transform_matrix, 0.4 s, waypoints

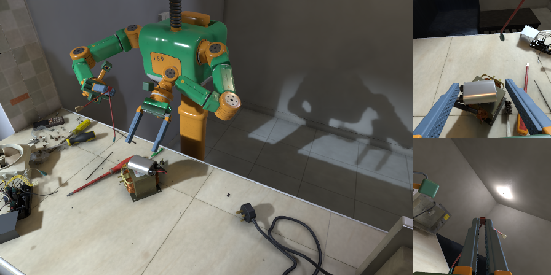R 477 48 324, 43 81 39, 60 -58 55, 9. L 462 127 162, 78 4 -62, 5 -100 1, 80. Camera 930 549 681, -71 -32 -63, -45 89 5
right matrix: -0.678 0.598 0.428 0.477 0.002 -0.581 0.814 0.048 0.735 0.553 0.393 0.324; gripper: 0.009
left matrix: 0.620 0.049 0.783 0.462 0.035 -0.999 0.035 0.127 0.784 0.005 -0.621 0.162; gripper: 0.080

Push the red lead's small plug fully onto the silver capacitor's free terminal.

right matrix: -0.678 0.597 0.428 0.477 0.002 -0.580 0.814 0.048 0.735 0.553 0.392 0.324; gripper: 0.000
left matrix: 0.578 0.058 0.814 0.466 0.040 -0.998 0.043 0.134 0.815 0.007 -0.579 0.141
